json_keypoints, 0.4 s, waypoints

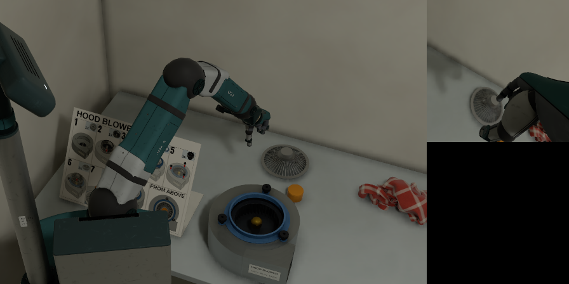R 497 -445 188, 0 0 -100, 69 -73 0, 36, tips 15 11 124, 15 82 125, 6 43 74. Base. Camera -963 -46 1569, 72 -13 -68, -14 -99 4
{"arm": {"points": [496.7, -444.7, 308.2, 477.1, -424.6, 188.2, 515.9, -465.7, 188.3], "thumb": [15.2, 11.4, 124.2], "index": [14.6, 82.2, 125.0], "middle": [6.0, 43.5, 73.9]}, "base": [0.0, 0.0, 0.000]}

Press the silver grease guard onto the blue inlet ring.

{"arm": {"points": [556.6, -573.4, 232.7, 537.9, -551.8, 112.8, 574.1, -595.2, 112.6], "thumb": [15.5, 11.6, 124.1], "index": [14.6, 82.4, 124.9], "middle": [5.7, 43.7, 73.8]}, "base": [0.1, 0.0, 0.000]}
